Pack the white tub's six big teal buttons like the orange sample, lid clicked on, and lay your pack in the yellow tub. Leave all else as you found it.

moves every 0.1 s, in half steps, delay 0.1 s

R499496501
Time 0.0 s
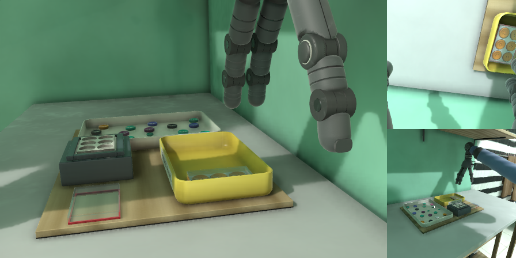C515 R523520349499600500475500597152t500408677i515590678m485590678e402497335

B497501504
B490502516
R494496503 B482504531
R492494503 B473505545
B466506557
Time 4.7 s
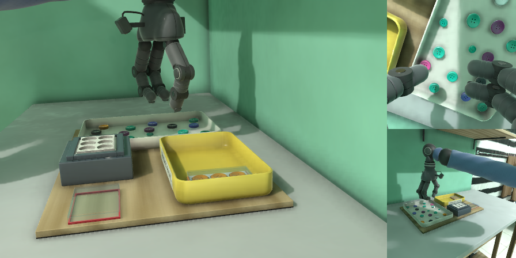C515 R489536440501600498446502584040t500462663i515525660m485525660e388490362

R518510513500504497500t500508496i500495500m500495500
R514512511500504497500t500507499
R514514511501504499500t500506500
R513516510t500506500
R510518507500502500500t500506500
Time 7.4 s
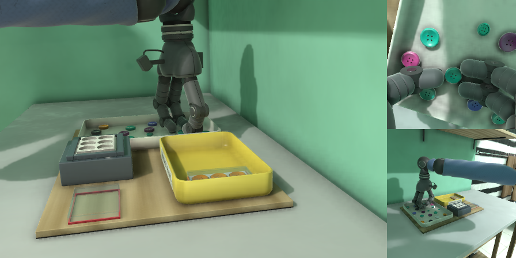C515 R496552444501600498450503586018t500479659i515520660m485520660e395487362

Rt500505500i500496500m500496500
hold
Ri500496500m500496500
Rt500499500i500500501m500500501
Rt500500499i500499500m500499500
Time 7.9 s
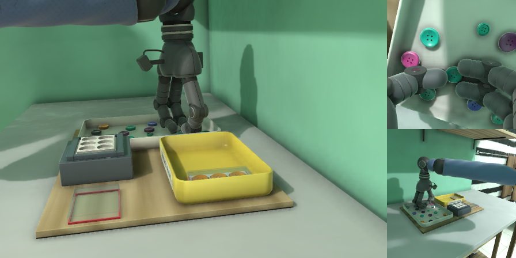C515 R496552444501600498450503586010t500483659i515516660m485516660e395487362

Rt500502498i500498499m500498499
hold
Ri500498499
hold
hold
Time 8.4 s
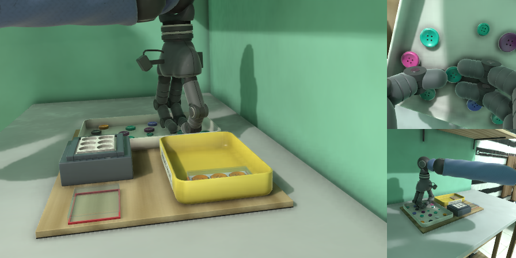C515 R496552444501600498450503586010t500483658i515516660m485516660e395487362

R496490496
R491482492
R483476477
R471472461500498500500
R457470441500490500500
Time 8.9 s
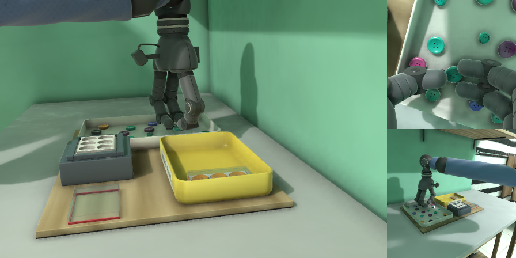C515 R492547437502600498448502586010t500483658i515516660m485516660e390490359

R447472425500480500500
R444474417497472500500
R443476415497466500500
R442478417499462501500
R442480417499460501500
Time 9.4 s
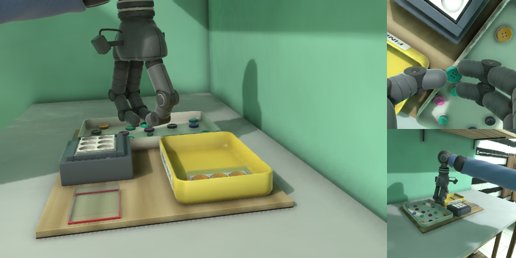C515 R478541417503600499428502569010t500483658i515516660m485516660e369500351

R446484424497460500500
R454488432496462501500
R466496449496468501500
R476502468499476501500
R487504482499486501500
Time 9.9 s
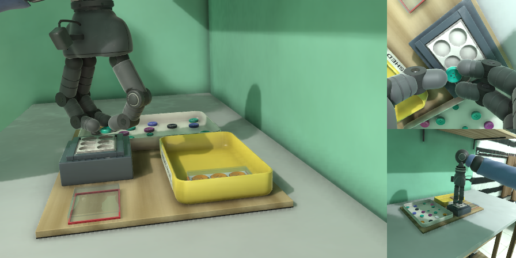C515 R468539400503600500410503543010t500483658i515516660m485516660e353503351

hold
R499498501497500500500
hold
R497496500
hold
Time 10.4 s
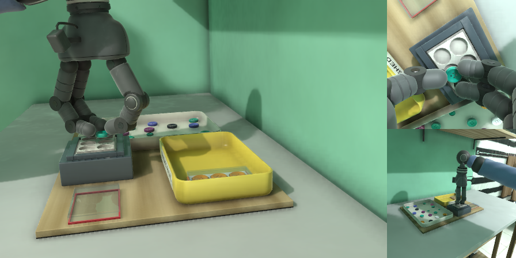C515 R468539400503600499409503542010t500483658i515516660m485516660e353503350

R499502501
R501508501
R500508500
R500504500
hold
R497498500
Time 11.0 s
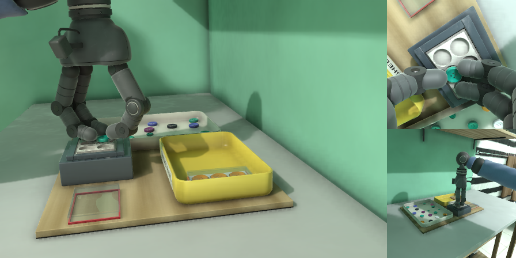C515 R468542400502600498409503542010t500483658i515516660m485516660e354503349

hold
hold
R500496500
hold
hold
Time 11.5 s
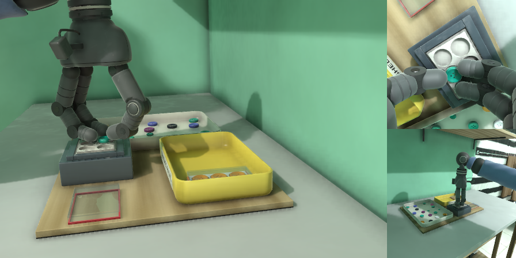C515 R468542400503600499409503542010t500483658i515516660m485516660e354503349

hold
Rt500501500i500499500m500499500
Rt500499500i500499500m500499500
Rt500498500i500502500m500502500
Rt500497500i500503500m500503500
Rt500497500
hold
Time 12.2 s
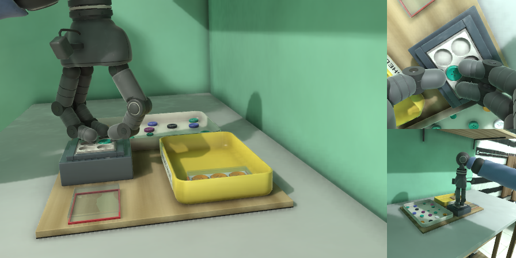C515 R468542400503600499409503542017t500480658i515519660m485519660e354503349

Ri500501500m500501500
Rm500501500
hold
Rt500499501
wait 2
R497490517
R497486534
R499488555500492500500
R499494572500484500500
